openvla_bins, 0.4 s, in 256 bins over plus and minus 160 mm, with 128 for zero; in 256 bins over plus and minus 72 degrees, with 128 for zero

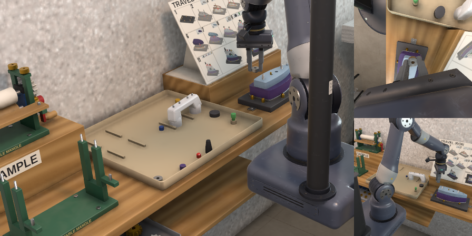R 255 -166 1922, 8 90 44, -97 -4 25, 23. Base. Camera 850, -8 -90 -44

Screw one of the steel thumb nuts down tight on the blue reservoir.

149 124 148 127 125 127 31 128 128 128
